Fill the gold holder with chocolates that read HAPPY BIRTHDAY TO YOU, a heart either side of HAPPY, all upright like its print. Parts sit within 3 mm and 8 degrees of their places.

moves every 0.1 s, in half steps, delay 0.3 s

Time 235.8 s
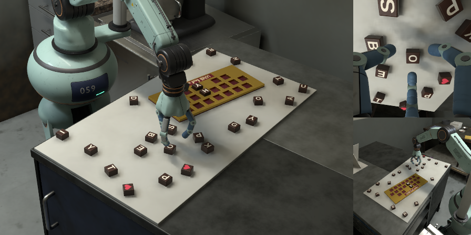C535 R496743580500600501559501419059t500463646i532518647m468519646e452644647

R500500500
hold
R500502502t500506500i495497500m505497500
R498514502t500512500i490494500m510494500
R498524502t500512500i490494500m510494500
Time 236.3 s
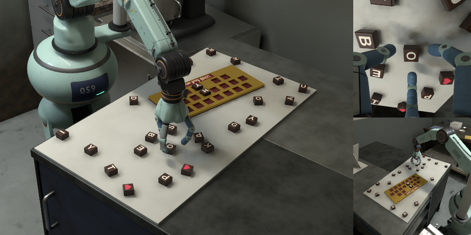C535 R495746578500600500559500419059t500463646i532518647m468519646e453647645

R498522502t500511500i489494500m510494500
R500514500t500502499i496498499m503498499
R500506500t500504499i494497498m506497498
Rt500504498
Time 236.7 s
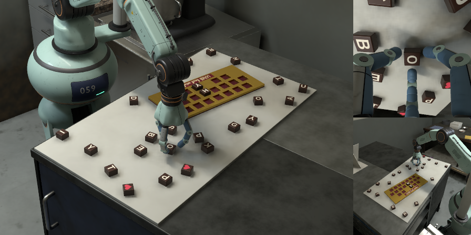C535 R495749579500600500559500419038t500474646i524513647m476514646e453647645

Rt500505499i495497498m505497499
Rm503498499
Rt500503500i497497499
hold
R500498500
R500486500t500503499
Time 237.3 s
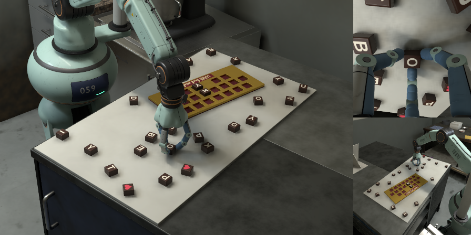C535 R495750579500600500559500419030t500477646i520512646m481511646e453648644

R500470504500502500500
R503454518500504500500
R507448536500506500500
R514456569500512500500
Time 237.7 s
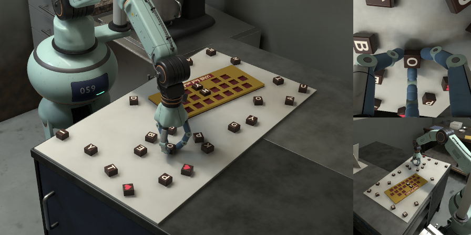C535 R495749579500600500559500419030t500477647i521512646m481511646e453647645

R518472599502516500500
R522486619502520500500
R524496624502522500500
R524498628502524500500t500504498i496496498
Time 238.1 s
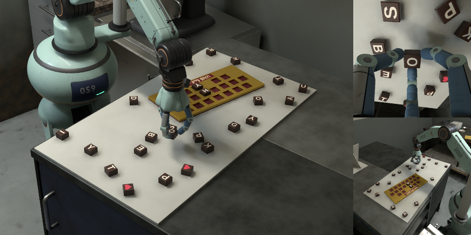C535 R497739587500600500555500416030t500477647i521512646m481511646e452638651

R524500630502524502500
R522500631502522502500m503497499
R522500629502522500500
R524504628502522500500
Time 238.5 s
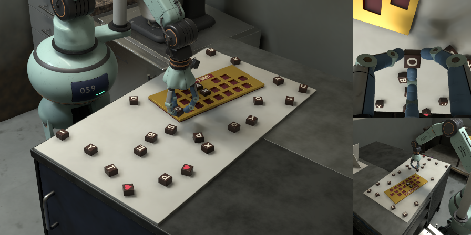C535 R502737614501600500541500409030t500477647i521512646m481511646e452626666

R522512619502520500500
R518524597502516500500
R514530573502512500500
R509526539502508500500
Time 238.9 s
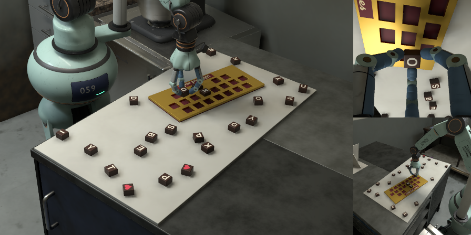C535 R507738642501600500524500403030t500477646i521512646m481511646e452619680

R505516516i497496499m502499499
Rt500503499i497497499
R498502500
hold
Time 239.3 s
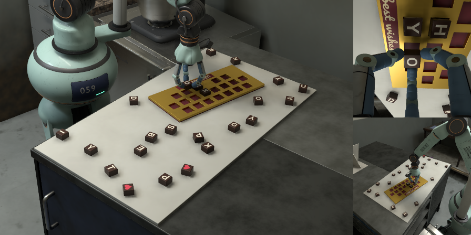C535 R510743658501600501515501401030t500477646i521512646m481511646e455618685

R500500500
hold
R500504498500502498500
R498510498
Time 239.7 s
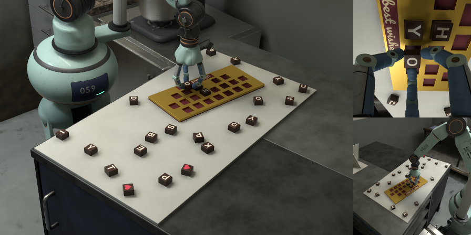C535 R510744659501600501515501401030t500477646i521512646m481511646e455619685

R498516498500502498500
R500518498
R500516500
R500514500
hold
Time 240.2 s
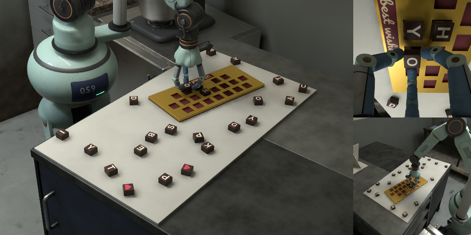C535 R510746659502600501514501401030t500477646i521512646m481511646e456619684

R500502500
hold
hold
Rt500502500i498498500m501499500
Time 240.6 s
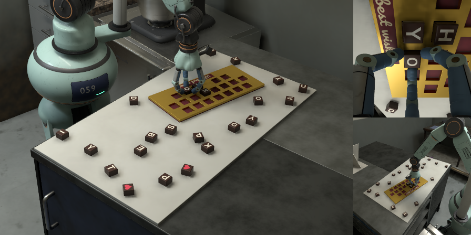C535 R510749658502600501513501401030t500477646i521511646m481511646e457620684

Rt500499500i500499500m501500500
Rt500498500i502501500m498501500
Rt500496500i504502500m497502500
hold
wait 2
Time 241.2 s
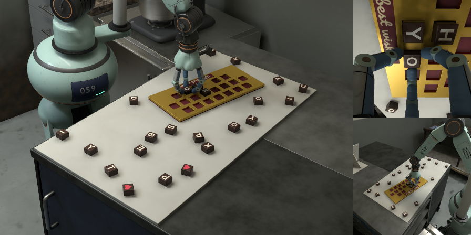C535 R510749659503600501513501401033t500475647i522512647m480512646e457620684

Ri501501500
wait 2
R500488500t500491500i507505500m490506500
R500472496498500500500m487507501
R495456484498504500500m491505501
R489450467498508500500
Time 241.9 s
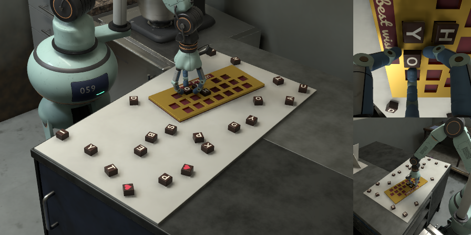C535 R510749659502600501513501401039t500472647i525514647m478513646e457620684

R479460435496514498500
R471476408494520498500
R465488388494526498500
R463498383492528499500
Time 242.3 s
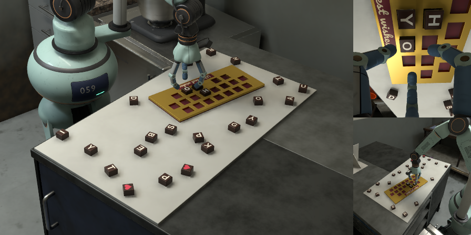C535 R508739653503600499510499400058t500463647i532518647m468519647e452617685

R460502381492526499500
R460502379490526499500
R460500377490528497500
R460500379492528497500
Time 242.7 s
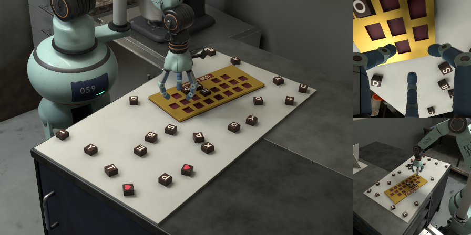C535 R500737629504600494490494401058t500463647i532519647m467519647e448618678

R460502377492528497500
R460502377490528495500
R460502377490528495500
R462502381492526495500
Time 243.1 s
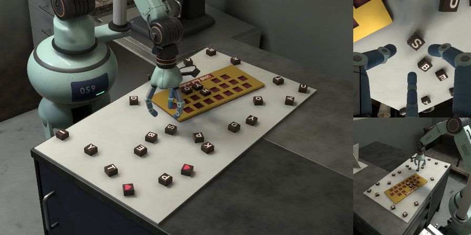C535 R492737603504599488470490405058t500463647i532519647m467519647e446622667

R462502377492526495500
R462500379490526495500
R460500377489528493500
R460502377491528493500
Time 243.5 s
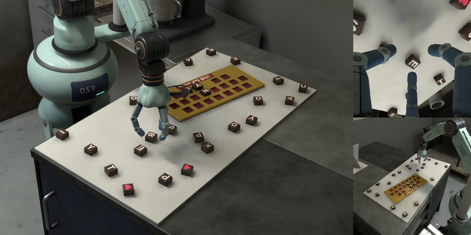C535 R483737576505598482451486414058t500463647i532519647m467519647e444630654

R462510381491526493500
R465516386491524493500
R472526406491520493500
R480534429494514494500
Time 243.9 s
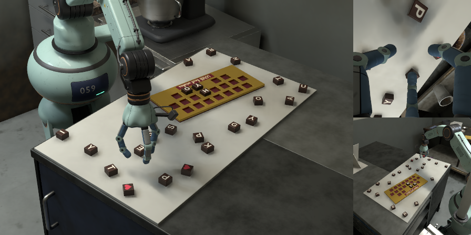C535 R474737549505597475434485426058t500463647i532519647m467519647e441643642

R489528461496508496500
R497520484
hold
hold
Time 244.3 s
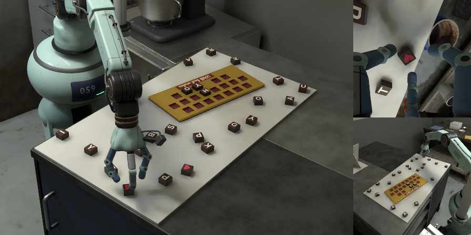C535 R468743531506596471424485436058t500463647i532519647m467519647e438660630

hold
R500502500
R500504500t500506500i495497500m506497500
R498514500t500512500i490494500m511494500
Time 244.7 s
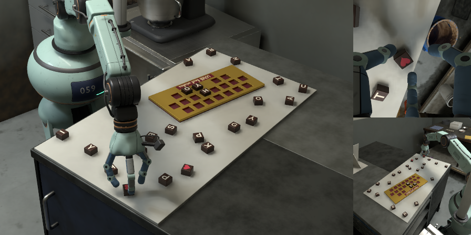C535 R468745530506595470424485437058t500463647i532519647m467519647e438663629

R496524502t500512500i490494500m511494500
R496524502i490494500m510494500
R498514500t500504498i495497498m505497498
R500506500t500504500i496498500m504498500
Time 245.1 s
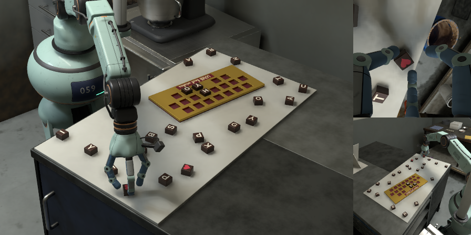C535 R468747530506595470424485437044t500471647i526515647m474515647e438664629

Rt500503499i498498499m504497498
Rt500505499i496498499m505496498
hold
Rt500505499i496498499m505495498
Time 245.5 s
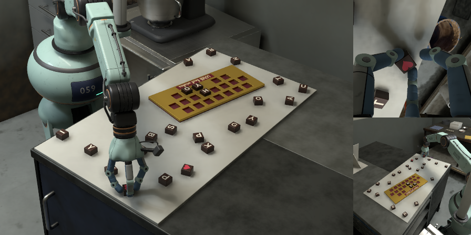C535 R468749530506595470424485437030t500477646i519511646m480513647e438664629

hold
R500498500m505494498
R500486500
R500472502500498502500
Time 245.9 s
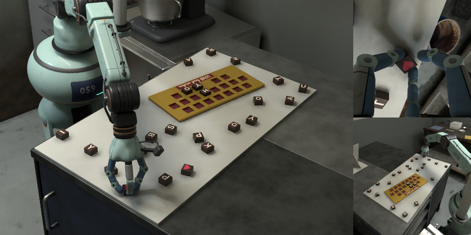C535 R468749530506595470424485437026t500478647i515509645m481513646e438664629

R507456515502490502500
R515448535504480504500
R527456564507464507500
R539474591509450509500
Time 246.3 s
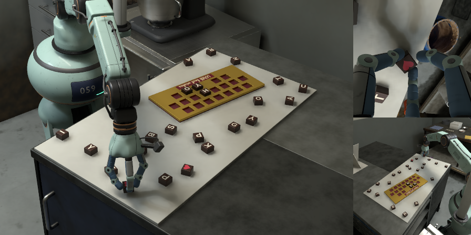C535 R468745531506595470425485436025t500478647i514508645m481513647e438663629

R549486610511438509500
R554494620511432507500
R552500620510430505500t500505498m504493498
R554500620510430503500
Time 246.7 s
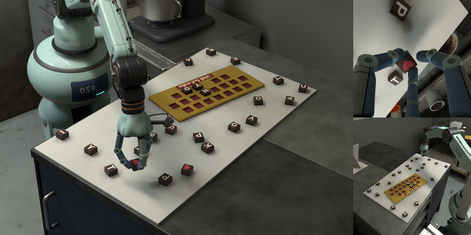C535 R475738547509597477448485416025t500478647i514508645m481513647e439650636

R554500624510428501500
R554500624510428499500
R554500622508428497500
R554500620508430495500
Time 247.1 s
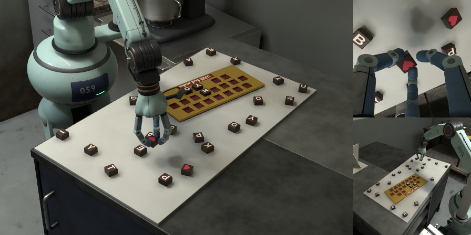C535 R486737573514598489498489401025t500478647i514508645m481512647e442636647

R554500622507430493500
R554502620507430491500
R554506620505430488500
R551512614505434486500
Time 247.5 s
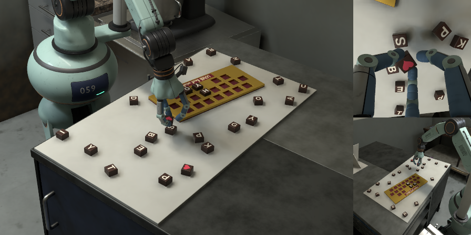C535 R498737600518598502548493413025t500478647i514508645m481512647e445628658

R539522591503446488500
R531530568503460490500
R519526539502476494500
R507518515
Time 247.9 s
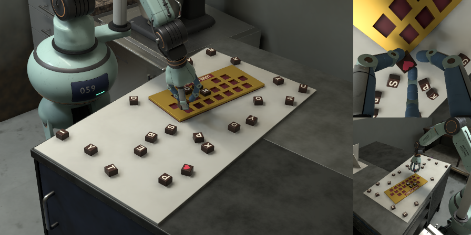C535 R509739625522597514583489446025t500478647i514508645m481512647e449624666

R502510506502498498500
R500504502
hold
hold
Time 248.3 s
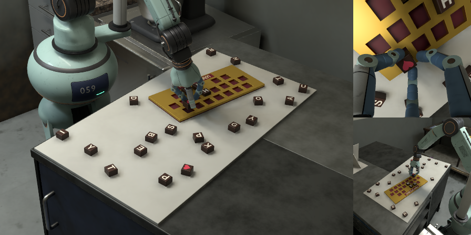C535 R512744632523596518590486459025t500478647i514508645m481512647e452625667

R498502498500498498500
R496506496502498496500
R498512498
R498514498
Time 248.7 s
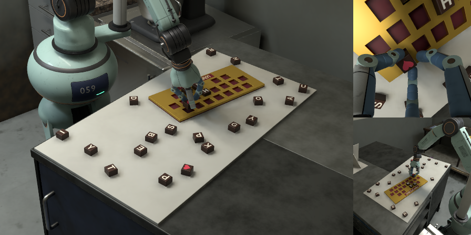C535 R512744632523595518590486459025t500478647i514508645m481512647e452626667

R500514500500500498500
R500512500
hold
hold
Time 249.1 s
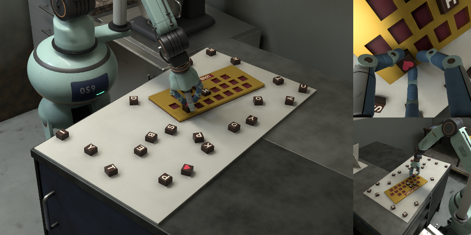C535 R511746632525595519590485459025t500478647i514508645m481512647e452627666

hold
Rt500502499m502496499
Rt500501500m501500500
Rt500498500i502501500m498501500
Rt500496500i504502500m496502500
Rt500493500i508504501m494502500
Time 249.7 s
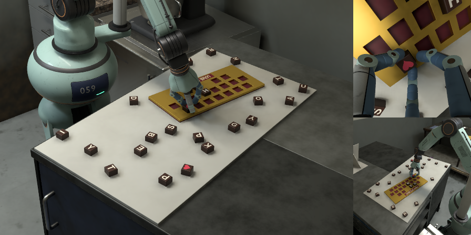C535 R512748632526595519590484459025t500478647i514508645m480512647e453627665

Ri508504501m495502499
Rt500497500i507504502
Rm498500500
R500494500m500499500
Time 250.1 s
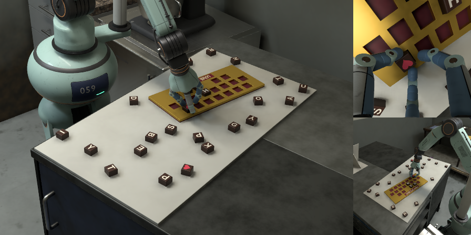C535 R512748632526595519590484459033t500474647i517510645m478514647e453627665

R500480500
R500478500
R500488500
Rt500501500
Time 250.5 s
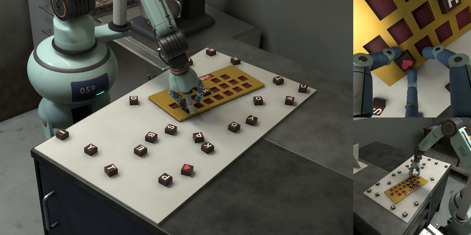C535 R512747632526595519590484459042t500471647i524514647m474515647e452627665

hold
hold
R500492494500502502500t500491500i508505500m493504500
R499484482500506502500t500491500
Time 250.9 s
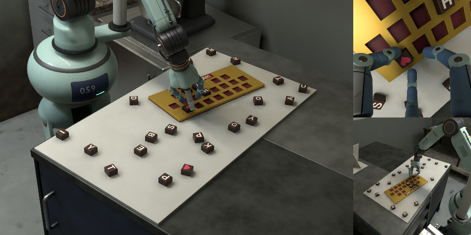C535 R512744632526595519590484459041t500471647i524514647m475515647e451626666

R498476454500516502500
R498472422498528504500
R498478394498540504500
R498486374498548504500
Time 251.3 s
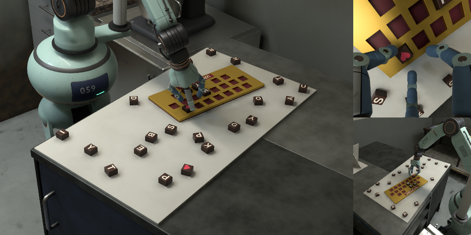C535 R511742629525595519589485456055t500464647i530518647m470518647e451625666

R497496366498550504500
R497500364496550502500
R497500364496550500500
R497502364498552498500
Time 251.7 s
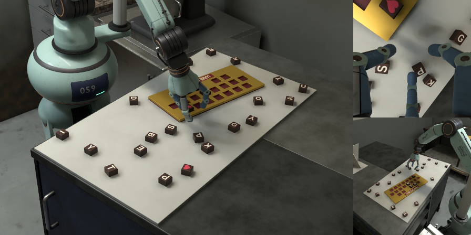C535 R511738605527596510572487432058t500463647i532519647m468519647e450630659

R497508366498552498500
R498516374496548496500
R498526398496538496500
R498532424498528496500
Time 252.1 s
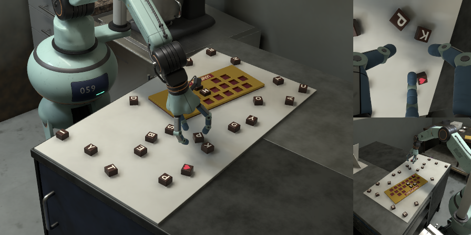C535 R510738575528596499541487410058t500463647i532519647m468519647e451643647

R500528456498516496500
R502520480498508498500
hold
hold
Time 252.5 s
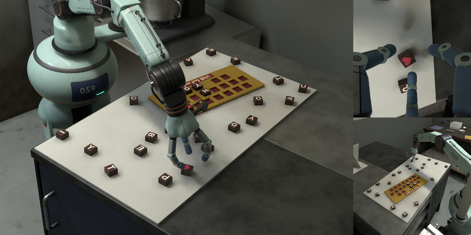C535 R509743555529595491517486402058t500463647i532519647m468519647e451661636

hold
hold
R500514500t500506500i495497500m505497500
R498526500t500513500i489494500m511494500
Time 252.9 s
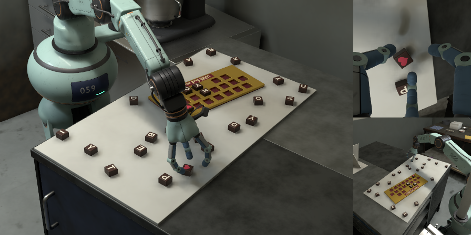C535 R510745554529595490514485402058t500463647i532519647m468519647e452664635

R498524498i489494500
R500512498t500508500i490494500m510494500
R500506500t500504498i495497498m505497498
Rt500504500i497498500m504498500
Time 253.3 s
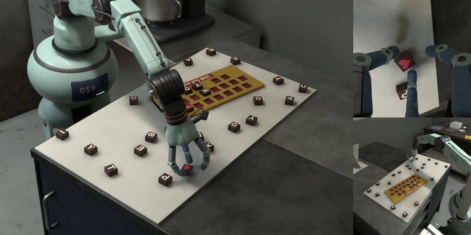C535 R509748554529595490515485402044t500471647i526515647m474515647e452665634

Rt500503499i497498499m503498499
Rt500505499i496497498m505496498
hold
Rt500505498i496498498m506495497
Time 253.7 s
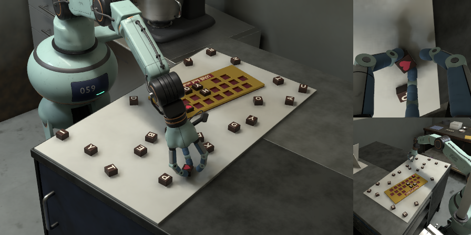C535 R509749554529595489515485402030t500477647i519511646m480513647e452666634

R500498500m505495498
R500486500
R502468504m504494498
R507452517498490502500
